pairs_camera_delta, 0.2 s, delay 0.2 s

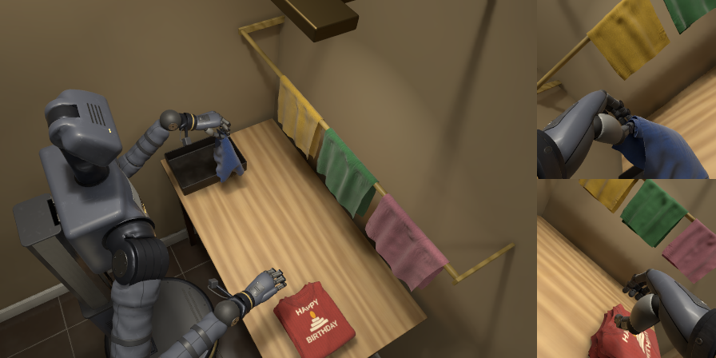R 4 339 1297, 33 25 91, 65 -76 -3, 44, tips 15 17 124, 21 76 125, 4 76 125, -13 76 122, -28 79 110. L -169 -166 1505, 38 41 83, -85 51 14, 1, tips 17 -42 123, 22 -57 126, 4 -57 125, -12 -52 122, -27 -54 109. Base. Camera 2248, 4 -59 -81

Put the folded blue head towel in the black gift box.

R: position x=+0 y=+0 z=+0 grip=+1 thumb thumb_x=+0 thumb_y=+0 thumb_z=+0 index index_x=+0 index_y=-1 index_z=+0 middle middle_x=+0 middle_y=+0 middle_z=+0 ring ring_x=+0 ring_y=+0 ring_z=+0 little little_x=+0 little_y=+0 little_z=+0 | L: position x=+25 y=+38 z=-25 rotation rx=-0.6 ry=+2.3 rz=+5.1 grip=-1 thumb thumb_x=+1 thumb_y=-11 thumb_z=-4 index index_x=-1 index_y=+10 index_z=-3 middle middle_x=+0 middle_y=+3 middle_z=-1 ring ring_x=+0 ring_y=+0 ring_z=+0 little little_x=+0 little_y=+0 little_z=+0 | base forward=+0 left=+0 turn_left=+0.0
